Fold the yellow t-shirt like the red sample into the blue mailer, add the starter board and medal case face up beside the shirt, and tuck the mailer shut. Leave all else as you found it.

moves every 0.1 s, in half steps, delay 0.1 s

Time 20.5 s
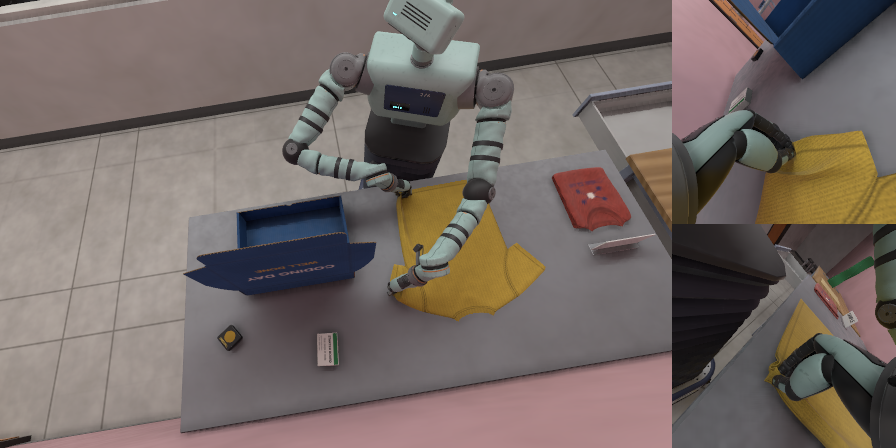C565 R545765402502600500600498504000t513536602i516549605m503548604e454718424 L532765313501600500592499538000t513462602i518453605m503455604e599722378

Rt501523488 Lt501497501i500505500m500504501
Lt501496500i500506499m500505500
Rt503523488i498482492 Lt501495499i500506498
Lt502483494i499512495m501506497
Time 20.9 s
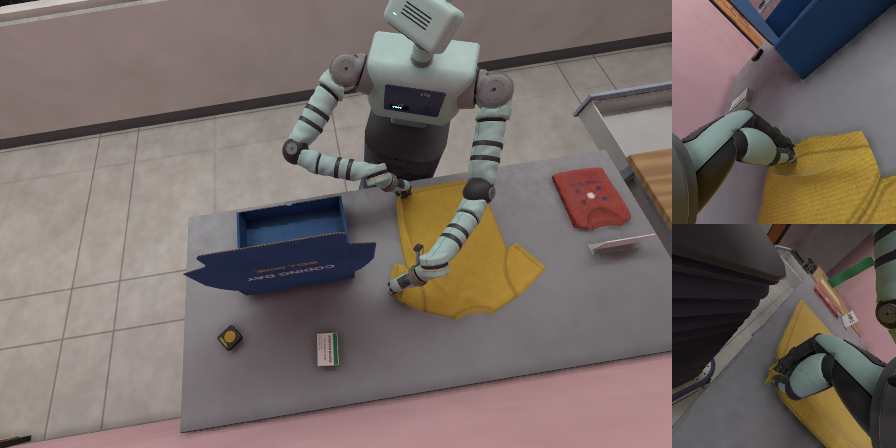C565 R545765402502600500600498504000t513535602i517548605m503548604e454718424 L532765313501600500592499538000t512464605i518456606m503458606e599722378

Lt504472487i497519491m501509495
Rt505524488m501491496 Lt505466482i496522488m501511493
Ri501482491 Lm501510494
hold
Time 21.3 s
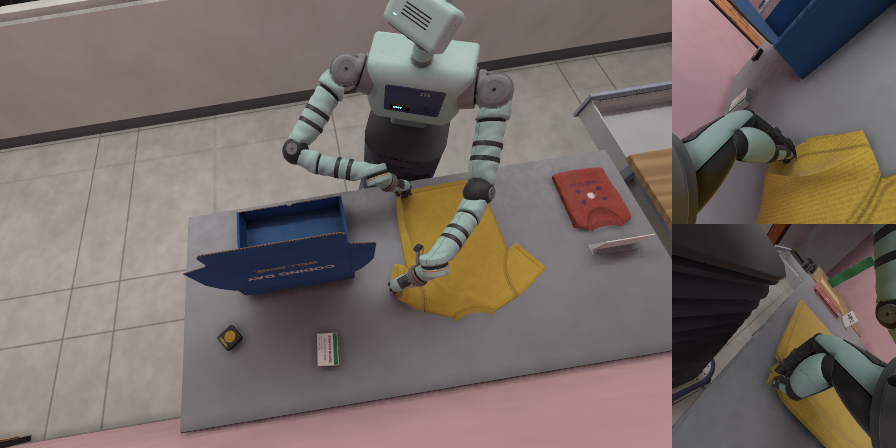C565 R545765402502600500600498504000t511535602i515547605m503548604e454718424 L532765313501600500592499538000t512458604i519460605m503461605e599722378

Rm500490495
Lm501510494
hold
R500498502500500502500i499481491 L502494504500500502500
